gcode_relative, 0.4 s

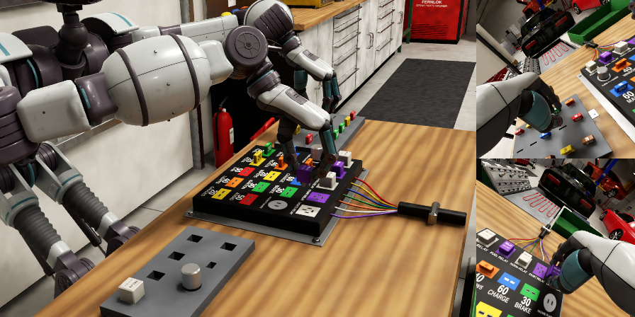R 885 -79 109, 1 0 -100, 99 11 1, 23, tips 22 37 153, 34 80 155, 9 80 154. L 738 284 96, 5 1 -100, -99 -11 -5, 14, tips 22 -41 153, 33 -76 155, 9 -76 155. Base. Camera 1289 -915 525, -51 76 -39, 84 54 -4

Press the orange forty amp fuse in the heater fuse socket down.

T1 G91 G1 X13.2 Y19.7 Z-20.0 A0.0 B0.0 C0.0 S8.0
T2 G91 G1 X-12.2 Y61.7 Z-18.6 A-0.1 B0.2 C-0.7 S14.5
